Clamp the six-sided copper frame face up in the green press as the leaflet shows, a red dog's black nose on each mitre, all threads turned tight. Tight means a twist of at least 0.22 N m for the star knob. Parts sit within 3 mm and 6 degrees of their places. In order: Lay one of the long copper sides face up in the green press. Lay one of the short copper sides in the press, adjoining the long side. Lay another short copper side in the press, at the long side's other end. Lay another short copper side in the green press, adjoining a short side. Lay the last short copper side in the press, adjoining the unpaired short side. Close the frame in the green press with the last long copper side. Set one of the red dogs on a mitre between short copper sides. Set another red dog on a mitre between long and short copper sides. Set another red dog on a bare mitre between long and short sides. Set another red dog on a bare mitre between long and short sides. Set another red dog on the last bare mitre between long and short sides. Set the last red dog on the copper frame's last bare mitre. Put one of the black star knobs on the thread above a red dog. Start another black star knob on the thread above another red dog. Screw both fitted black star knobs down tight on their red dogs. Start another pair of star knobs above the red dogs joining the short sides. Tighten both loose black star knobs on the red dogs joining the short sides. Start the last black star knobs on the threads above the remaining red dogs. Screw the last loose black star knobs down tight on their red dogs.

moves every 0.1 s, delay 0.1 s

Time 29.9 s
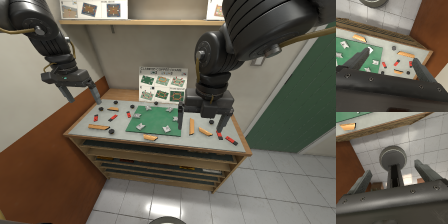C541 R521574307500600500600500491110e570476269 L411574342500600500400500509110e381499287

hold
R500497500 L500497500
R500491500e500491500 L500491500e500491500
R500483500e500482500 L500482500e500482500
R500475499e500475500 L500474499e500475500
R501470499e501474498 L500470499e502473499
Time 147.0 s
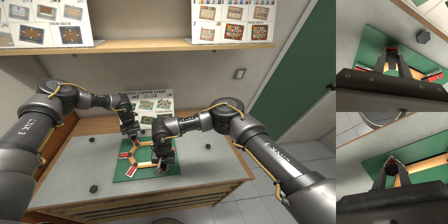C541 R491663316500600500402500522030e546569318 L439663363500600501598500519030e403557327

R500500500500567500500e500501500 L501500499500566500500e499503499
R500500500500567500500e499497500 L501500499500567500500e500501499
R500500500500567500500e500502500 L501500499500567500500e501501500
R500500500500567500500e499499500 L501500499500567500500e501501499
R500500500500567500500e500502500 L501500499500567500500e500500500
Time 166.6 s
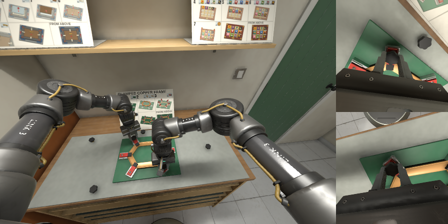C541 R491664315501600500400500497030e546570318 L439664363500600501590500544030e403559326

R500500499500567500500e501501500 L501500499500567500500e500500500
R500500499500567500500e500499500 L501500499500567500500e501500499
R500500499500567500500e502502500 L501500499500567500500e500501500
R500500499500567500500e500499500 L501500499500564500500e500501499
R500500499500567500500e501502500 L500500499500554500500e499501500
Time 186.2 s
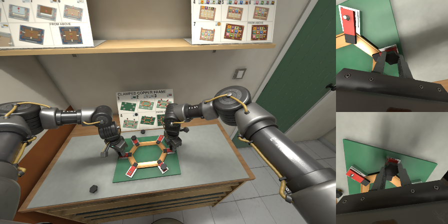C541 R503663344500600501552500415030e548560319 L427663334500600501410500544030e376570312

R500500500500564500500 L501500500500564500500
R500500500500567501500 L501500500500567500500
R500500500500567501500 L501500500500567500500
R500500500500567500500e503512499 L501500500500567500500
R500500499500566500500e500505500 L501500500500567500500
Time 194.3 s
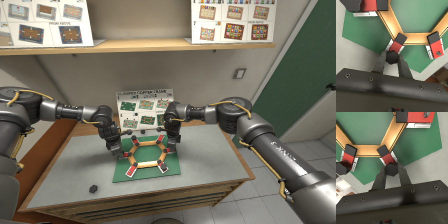C541 R503663344500600500526500597030e552570319 L427663334500600500530500404030e380559315

R499500500500567500500e498499500 L501500500500567500500e501501502
R499500500500564500500 L501500500500565500500
R499500500500553500500 L501500500500553500500
R499500500500538500511 L501500500500538500511
R500500500500521500500 L501500500500520500500
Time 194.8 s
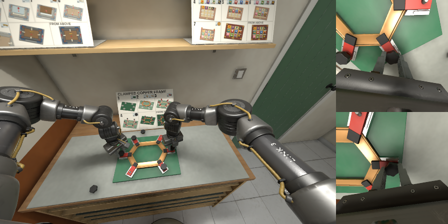C541 R503664344500600500595500530030e553572319 L427663334500600500435500424030e380559315

hold
L499500499500502501500
R500500500
hold
hold
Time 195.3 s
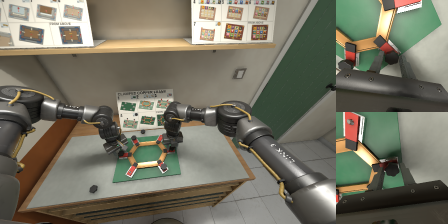C541 R503664344500600500598500519041e553573319 L427663334499600500426500432041e381559316

R500500500500489500500 L500500500500489500500
R500500500500476500500e498492501 L501500500500476500500
R500499500500458500500 L500500500500457500500
R500499500500444500500 L500500500500444500500
R500499500500436500500e494481501 L500500500500436500500
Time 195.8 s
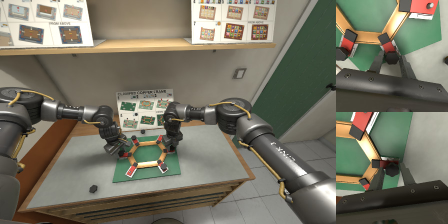C541 R503663344500600500584500554041e552571319 L427663334499600500457500410041e380560315

R500500500500433500500 L500500500500433500500
R501500499500433500500 L500500499500433500500
R501500499500433500500 L500499500501433500500
R500499500500434500500 L500500500501433500500e496505497
R500500500500434500500e496493499 L500500500500433500500
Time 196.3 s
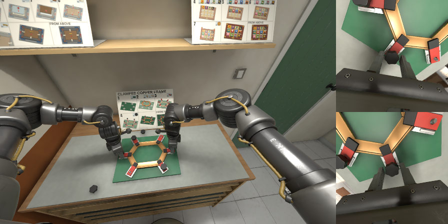C541 R503664344500600500490500599041e549563319 L427663334500600500561500421041e378564314

R500499500500433500500e498496500 L500500499500433500500
R500500500500434500500e501502500 L501500499500434500500
R500499501500433500500e499499500 L501499500500433501500
R500500500500433500500e500501501 L500500500500433501500
R500500500500433500500e500500500 L500500500500434500500
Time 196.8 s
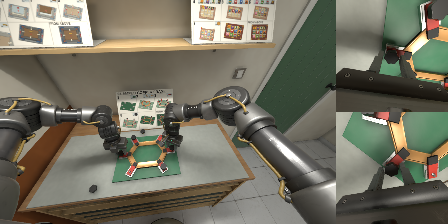C541 R503663344500600500406500535041e548561319 L427663334500600500598500520041e377567313

R500500499500433500500e501501501 L500500500500433500500
R500500500500433500500e500500500 L500500500500432500500
R500499500500434500500e500499501 L501499500500433500500
R501501500500433500500e501501500 L500501499500433500500
R500500500500433500500e501500500 L500500500500434500500e501502500
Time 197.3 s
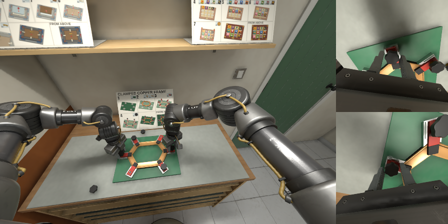C541 R503663344500600500435501424041e548560319 L427663334501600500514500599041e376570311

R500500500500433500500e500499500 L500500500500434501500e502497502
R500499500500433500500e500498501 L501499500500433500500
R501500500500433500500e501499500 L500500500500432500500
R501500500500436500500e502501500 L500500500500435500500
R500500500499447500500e500502500 L500500500500447500500
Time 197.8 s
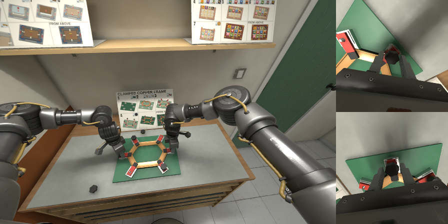C541 R503663344500600501529501404041e548560319 L427663334500600500424500565041e376570312

R500500500499462500483 L500500500500463500483
R500500500500479500500 L500500500500480500500
L500499500500492500500
hold
hold
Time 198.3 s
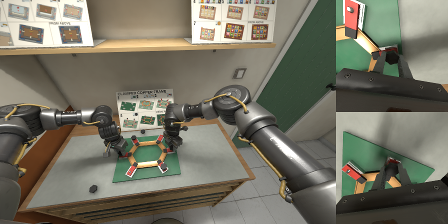C541 R503663344500600500569500427030e548559319 L427663334500600500403500525030e376572311

hold
R500499500500502500492 L500499500500502500493
R500499500500511500500 L500499500500511500500
R500499500500523500500 L500499500500523500500e502494502
R500499500500541500500 L500499500500541500500
R500499500500556500500 L500500500500556500500
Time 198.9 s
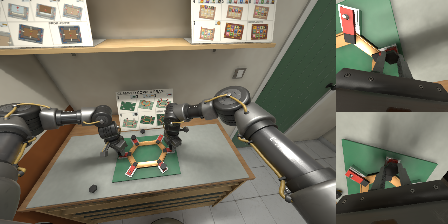C541 R503664344500600500546500411030e549562319 L427664334500600500414500551030e376571311

R500499500500565500500 L500500500500565500500
R500499500500566500500 L500500500500567500500
R500499500500566500500 L500500499500566500500e503492503
R500499500500567500500e503512500 L500500500500566500500
R500500500500567500500e501506500 L500500500500566500500
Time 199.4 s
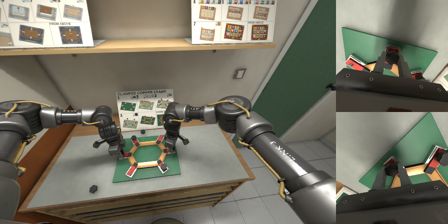C541 R503664344500600500451500413030e551569319 L427664334500600500495500600030e376569312

R500500500500567500500e500501500 L500500500500567500500
R500500500500566500500e500499500 L500500500500567500500
R500500500500566500500e500498500 L500500500500567500500
R500500500500567500500e501500500 L500500500500567500500
R500500500500568500500e499501501 L500499500500567500500
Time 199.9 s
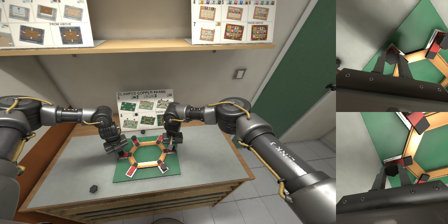C541 R503664344500600500400500504030e552570319 L427664334500600500587500549030e378565313

R500500500500568500500e501499500 L500499500500568500500
R500499500500567500500e499500501 L500499500500568500500
R500499500500567499500e500501499 L500499500500568500500
R500499500500567500500e499501501 L500499500500567500500
R500499500500567500500e498499501 L501499500500566500500
